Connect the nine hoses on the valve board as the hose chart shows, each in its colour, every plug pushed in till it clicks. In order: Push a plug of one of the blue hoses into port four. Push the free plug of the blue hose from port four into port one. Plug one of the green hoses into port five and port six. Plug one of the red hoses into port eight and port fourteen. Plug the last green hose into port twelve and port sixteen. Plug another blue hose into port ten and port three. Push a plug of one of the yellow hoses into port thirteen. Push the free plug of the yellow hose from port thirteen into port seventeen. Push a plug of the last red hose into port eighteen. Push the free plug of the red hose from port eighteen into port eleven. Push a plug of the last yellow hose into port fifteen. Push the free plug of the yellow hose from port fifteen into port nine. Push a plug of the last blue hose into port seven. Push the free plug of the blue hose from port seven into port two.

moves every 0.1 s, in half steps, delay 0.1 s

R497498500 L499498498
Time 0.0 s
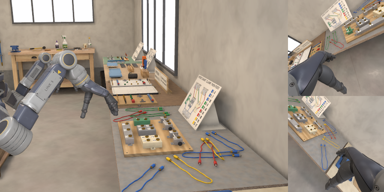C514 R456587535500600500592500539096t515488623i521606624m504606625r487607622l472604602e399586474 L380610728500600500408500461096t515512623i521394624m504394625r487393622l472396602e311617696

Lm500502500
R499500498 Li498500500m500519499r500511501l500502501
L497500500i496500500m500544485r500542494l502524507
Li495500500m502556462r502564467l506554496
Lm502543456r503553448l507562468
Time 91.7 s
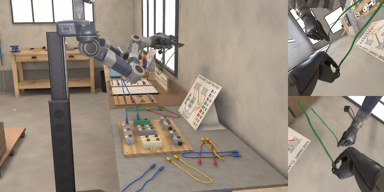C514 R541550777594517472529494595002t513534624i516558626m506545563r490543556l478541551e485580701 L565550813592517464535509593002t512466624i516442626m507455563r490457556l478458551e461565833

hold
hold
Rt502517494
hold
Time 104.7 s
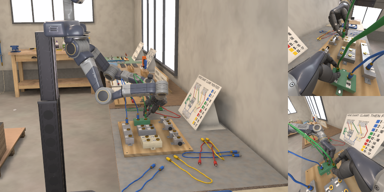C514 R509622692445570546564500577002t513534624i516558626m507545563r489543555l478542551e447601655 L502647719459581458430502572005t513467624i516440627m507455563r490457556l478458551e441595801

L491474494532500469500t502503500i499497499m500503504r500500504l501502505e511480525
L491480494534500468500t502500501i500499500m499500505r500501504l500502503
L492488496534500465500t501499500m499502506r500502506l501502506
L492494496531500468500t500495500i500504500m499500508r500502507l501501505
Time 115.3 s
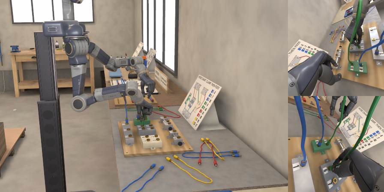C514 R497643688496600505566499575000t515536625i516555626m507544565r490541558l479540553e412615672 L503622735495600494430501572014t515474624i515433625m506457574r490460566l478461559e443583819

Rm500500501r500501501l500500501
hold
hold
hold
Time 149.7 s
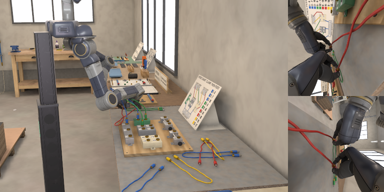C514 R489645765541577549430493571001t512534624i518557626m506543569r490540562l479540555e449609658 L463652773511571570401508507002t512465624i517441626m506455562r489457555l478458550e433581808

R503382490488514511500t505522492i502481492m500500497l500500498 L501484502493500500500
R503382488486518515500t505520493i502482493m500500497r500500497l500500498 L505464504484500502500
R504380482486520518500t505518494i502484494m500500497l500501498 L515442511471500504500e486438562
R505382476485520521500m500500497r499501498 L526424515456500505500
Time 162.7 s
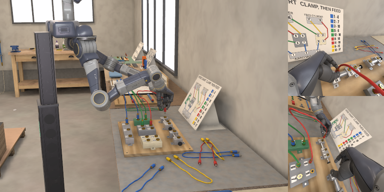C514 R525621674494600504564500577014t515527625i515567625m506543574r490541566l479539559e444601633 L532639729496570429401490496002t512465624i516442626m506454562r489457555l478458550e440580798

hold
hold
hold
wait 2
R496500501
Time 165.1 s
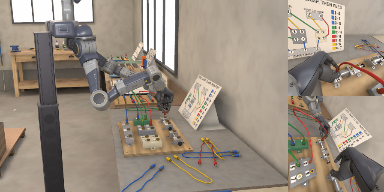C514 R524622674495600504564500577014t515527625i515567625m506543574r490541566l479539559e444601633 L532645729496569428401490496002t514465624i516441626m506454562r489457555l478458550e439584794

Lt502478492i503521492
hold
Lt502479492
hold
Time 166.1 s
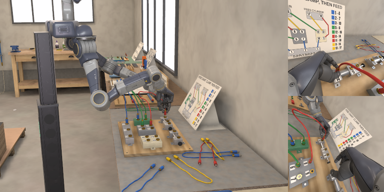C514 R525622674495600504564500577014t515527625i515567625m506543574r490541566l479539559e444601633 L532645729496569428401490496002t513465624i517442626m506454562r489457555l478458550e439584794

L491518502
L493516500
hold
hold
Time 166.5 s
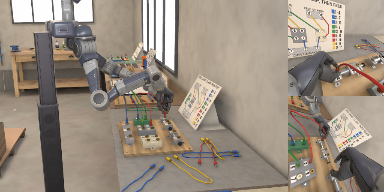C514 R524622674495600504564500577014t515527625i515567625m506543574r490541566l479539559e444601633 L532646729496569427401491496001t513464624i518441626m506454562r489457555l478458550e439585793

L496504498510500500500t503480492i502521491
L498496497520500500500t501494498i500506498
L499494496526500501500t500501500i500499500e533446511
L498492494532500499500t500502500i499497500
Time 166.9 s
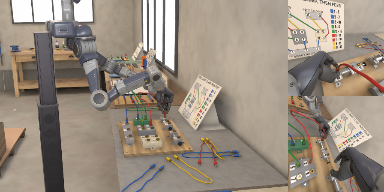C514 R525622674495600504564500577014t515527625i515567625m506543574r490541566l479539559e444601633 L532646729496574432401491495002t512465624i518441626m506454562r489457555l478458550e440582795

L497486492538500497500t500502500i500496500
L496480491543500498500t501502500
L496478491546500498500t500502500i500498500
L497480492546500498500t501501500m500500501
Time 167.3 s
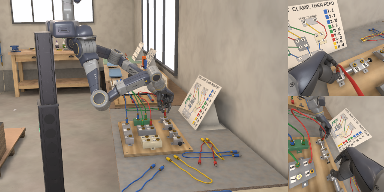C514 R525622674495600504564500577014t515527625i515567625m506543574r490541566l479539559e444601633 L532644728497589455400494494007t512468624i517437626m506454562r489457555l478458550e450565794

L497488492548498497500t501501500i499500500m500501505r500501502l500501501
L495494494545498497500t503495500i499506499m500502512r501503511l501503509
L498496497528500497500t502495500i499507499
hold
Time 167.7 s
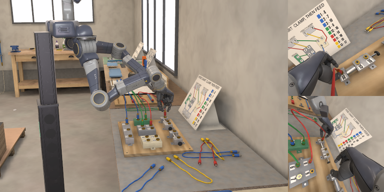C514 R525622674495600504564500577014t515527625i515567625m506543574r490541566l479539559e444601633 L532642728499599489400498492007t514468624i517438626m506456567r490458558l478459552e457555782

Lt500501500i500505500
Li500504500
Lt500499500i500501500
Lt501493498i501504498m500500499r500500499
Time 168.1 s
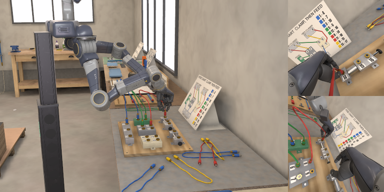C514 R525622674495600504564500577014t515527625i515567625m506543574r490541566l479539559e444601633 L532642728500600493400499492001t515467624i516444626m506456574r490460566l479461559e457554780

Lt501488497i501508497m500500497r500500497l500500498
L496500501t501486496i502511496l501500497
L496506501m500500497r500500497
L495512504m500500497r499500497l501499497e501504492
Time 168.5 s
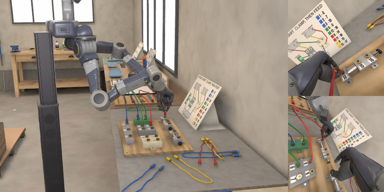C514 R525622674495600504564500577014t515527625i515567625m506543574r490541566l479539559e444601633 L532642728500600493400499492000t515464624i516445625m506456572r491460564l479461558e457555780

L494520505m500500497
L494526505m500500497r500500497l500500498
L492530503m500500497r500499497l500500498
L491532504
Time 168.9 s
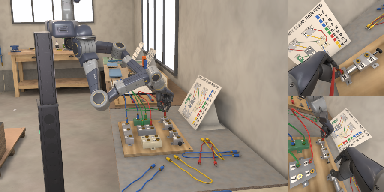C514 R524622674495600504564500577014t515527625i515567625m506543574r490541566l479539559e444601633 L532643728501600493400500492000t515464624i517445625m507456568r490460561l479460555e457555780

L489536505m500500497r500499497l500499498
L489538505
Lt501493498i501506498m500499498r500499499l500499499
hold
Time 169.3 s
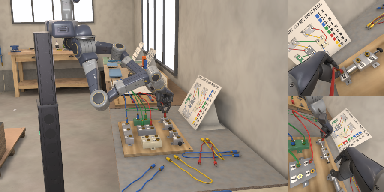C514 R524622674495600504564500577014t515527625i515567625m506543574r490541566l479539559e444601633 L532645728501600492400501492000t514464624i517446625m507456565r490459558l479459552e457556779

Lm500500501r500500501l500500501
hold
L490526503m500500502r500500502
L494510502t501496499i500501499m500500502r500500502l500500502
L498496501t501503500i499494500m500500502r500502503
L500490503t500508500i498489500m500502505r500503504l501502505
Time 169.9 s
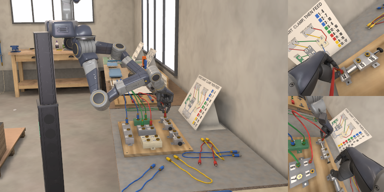C514 R524622674495600504564500577014t515527625i515567625m506543574r490541566l479539559e444601633 L532645728500600493400500492000t515464624i517445625m507456566r490458559l478459553e457556780

L499486506t500508500i498488501m500502505r500502504
L497478512t500507500i499492501r500500502
L494468522t501503500i500497500m500500502r500500502l500500502e499474523
L491452532m500499502r500499501e497462537
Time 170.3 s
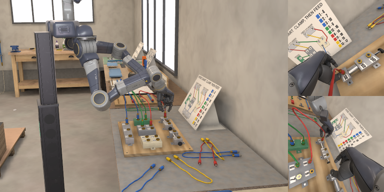C514 R525622674495600504564500577014t515527625i515567625m506543574r490541566l479539559e444601633 L533642729500600493400499492012t515473624i515433625m507458572r490461564l479461558e457555782

R497496502 L486442535r500500502e496460542
R497480502 L483444527501502502500r500499501e494460536
R497460502 L481448519503506500500t500499500m499500501
R496430505 L478432524507516500500
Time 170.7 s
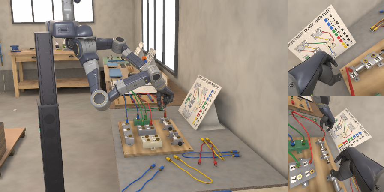C514 R524620674495600504564500577014t515527625i515567625m506543574r490541566l479539559e445601633 L531631736500600493400499492014t515474624i515433625m507457573r490460565l479461559e456545790

R497402510e548458470 L472412536513526498500e479434553
R495386516e559446469 L465406553519538496500e468424561
R492382526e563442478 L461412568522544496500e454428569
R490384537e568440488 L460424584522546493500e443440574
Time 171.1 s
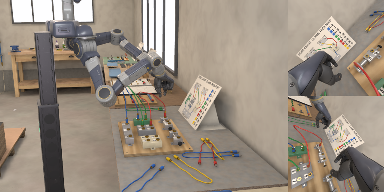C514 R524601675495600504564500577014t515527625i515567625m506543574r490541566l479539559e454593627 L525614744502600503401501512013t516473624i515433625m506457574r490460566l479461559e451531802

R488390548e568436498 L461440596521548492500e430450576
R485404563e567438510 L461456606519548489500e422464577
R482420577500498500500e567444523 L460468608519548486500e416480574
R481444586e558456532 L464486603518544484500e418502568
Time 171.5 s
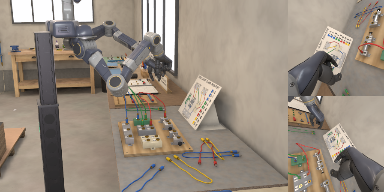C514 R522577686495600504564500577014t515527625i515567625m506543574r490541566l479539559e468579626 L518600765512598517411503546013t516473624i515433625m506457574r490460566l479461559e436519819

R481466589499496498500 L468498595515540487500
R482486590497492492500 L470508591514540485500e417568566
R481502589495490489500 L473518589513540483500e409620565
R479512590493486488500 L472526587513540483500e410656546
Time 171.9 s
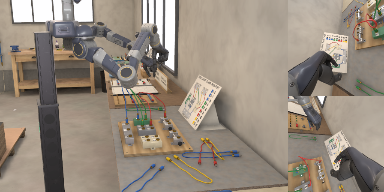C514 R519568703496600503562500578014t515527625i515567625m506543574r490541566l479539559e480571634 L512598784528594522428505569013t515473624i515433625m506457574r490460566l479461559e417525834

R477524591493482483500 L474540586511542482500e416674517
R477534591491482482500 L476554582511546477500e434674484
R477546591491480482500 L478570571509542478500e457646465
R477556594492478479500 L481586559507536482500
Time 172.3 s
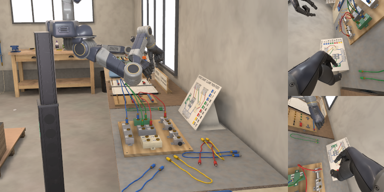C514 R515573726509600496551499586014t515527625i515567625m506543574r490541566l479539559e485570645 L507606806549585516458508590013t515473624i515433625m506457574r490460566l479461559e398561838

R477564597493478478500 L488584541506526488500
R477570594496478478500 L495564521502514493500
R477576591496480478500e499522550 L498538507
R478578585495480476500 L497514500
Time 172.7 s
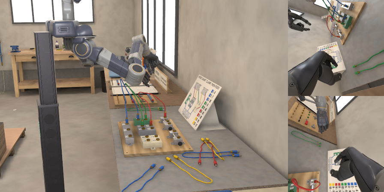C514 R511587747525596493536497593014t515527625i515567625m506543574r490541566l479539559e487574657 L505623816560580507477509597013t515473624i515433625m506457574r490460566l479461559e395578831

R479582583497478475500 L498500497503500500500
R479586580498478477500
R481590576499476476500
R482594570502474472500e480528534 L499498498
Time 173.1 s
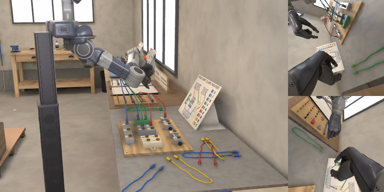C514 R507605767543590495520496598014t515527625i515567625m506543574r490541566l479539559e485579668 L505625816560580508477508597013t515473624i515433625m506457574r490460566l479461559e395579831

R483596562503474470500
R485596551504472468500
R489582535505474469500
R493558518505480476500
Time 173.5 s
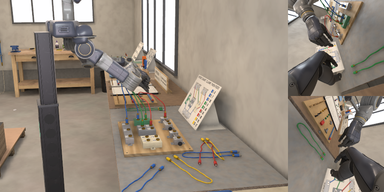C514 R505623781559580504501494600014t515527625i515567625m506543574r490541566l479539559e480586675 L505625816560580508477508597013t515473624i515433625m506457574r490460566l479461559e395579831

R498534504503486488500
R500514500501494494500
hold
R500498497
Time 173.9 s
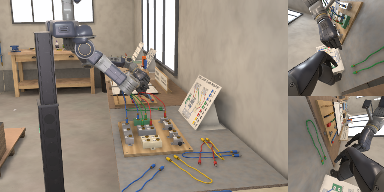C514 R504634786569571515486493599014t515527625i515567625m506543574r490541566l479539559e477590675 L505625816560580508477508597013t515473624i515433625m506457574r490460566l479461559e395579831

hold
hold
R499498496
R501498492 L501498494
hold
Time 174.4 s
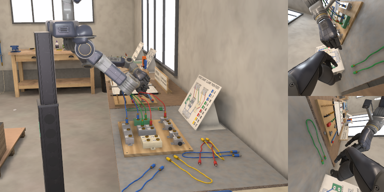C514 R504634786569570515486493599014t515527625i515567625m506543574r490541566l479539559e477590675 L505625816560580508477508597013t515473624i515433625m506457574r490460566l479461559e395579831

R499498496 L499498496
hold
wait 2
B502505496
B507516489
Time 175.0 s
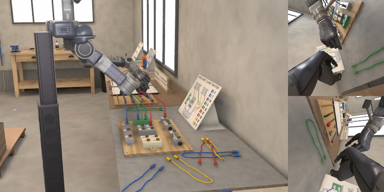C514 R504634785569570515486493599014t515527625i515567625m506543574r490541566l479539559e477590674 L505625816560580508477508597013t515473624i515433625m506457574r490460566l479461559e395579831

B514529479
R500502507500500500500 B519540472
B523548467
R499502508 B525552464
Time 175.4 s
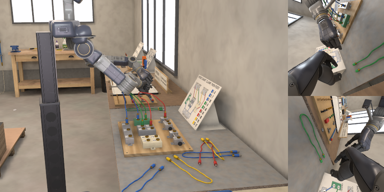C514 R509633789570570511492492599014t515527625i515567625m506543574r490541566l479539559e475590681 L512625819560580505483507598013t515473624i515433625m506457574r490460566l479461559e404579842

B526552463
B524548466
B520541471
B515531477
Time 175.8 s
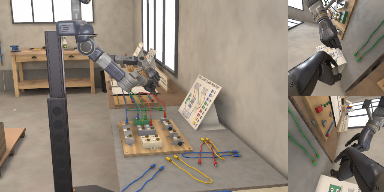C514 R520634802571570503503493600014t515527625i515567625m506543574r490541566l479539559e474591696 L527625832560580497494508599013t515473624i515433625m506457574r490460566l479461559e421579865

B509519485
hold
hold
hold
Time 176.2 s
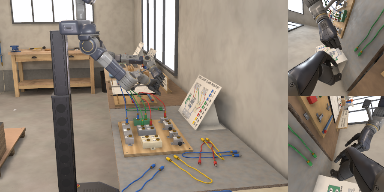C514 R526634806571571499508493599014t515527625i515567625m506543574r490541566l479539559e474591702 L533626835560580494499508600013t515473624i515433625m506457574r490460566l479461559e429579873

hold
hold
hold
hold
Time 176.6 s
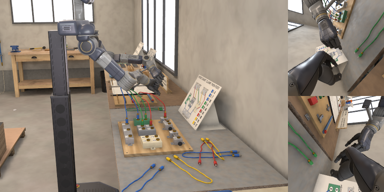C514 R525634804571570500508492599014t515527625i515567625m506543574r490541566l479539559e474591702 L532625834560580495498508600013t515473624i515433625m506457574r490460566l479461559e429579873

hold
hold
hold
hold
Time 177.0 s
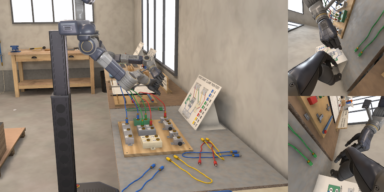C514 R525634805571570500508492599014t515527625i515567625m506543574r490541566l479539559e474591702 L533625834560580495498508600013t515473624i515433625m506457574r490460566l479461559e429579873

hold
R501516502 L500508500
R503538500 L500518497
R504564499 L502532496
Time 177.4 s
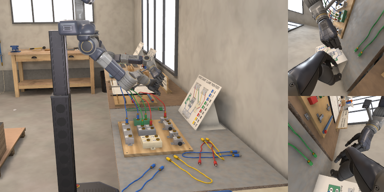C514 R525634805571570500508492599014t515527625i515567625m506543574r490541566l479539559e474591703 L533625834560580495498508600013t515473624i515433625m506457574r490460566l479461559e429580873

R506578498 L503538498
R503570498 L502534499
R502548499 L502524499
R499524498
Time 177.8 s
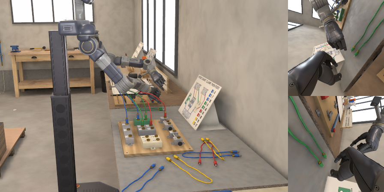C514 R527650805571570500508493599014t515527625i515567625m506543574r490541566l479539559e469597706 L534634835560580495498508600013t515473624i515433625m506457574r490460566l479461559e430583870

hold
hold
hold
R499518498
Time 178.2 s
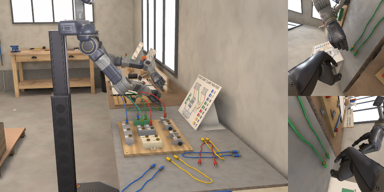C514 R527654805571570500508492599014t515527625i515567625m506543574r490541566l479539559e467598707 L534635834560580495498508600013t515473624i515433625m506457574r490460566l479461559e430584869

R500538500500498500500
R500542500
R499538498t500505500i500497500
R496534498i500496500
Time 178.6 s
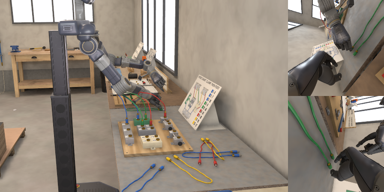C514 R528660806571570500507493599014t515527625i515567625m506543574r490541566l479539559e465600710 L534635835560580495498508600013t515473624i515433625m506457574r490460566l479461559e430584869

R498526497t500505500i500496500
R498516497t502505500i500495500 L498500497
Rt504505500
Rt505506500i501494500
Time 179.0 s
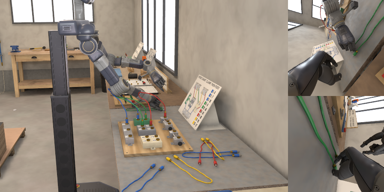C514 R527665806572570501507492599008t511531625i515564626m506543574r490541566l479539559e462602713 L534635834560580495498508600013t515473624i515433625m506457574r490460566l479461559e430584869

Rt504507500i501493500
R500512493t504507500i501493500
Rt504503499i501496499
R501500492t505515495i503484494m500500498r500500499l500500499
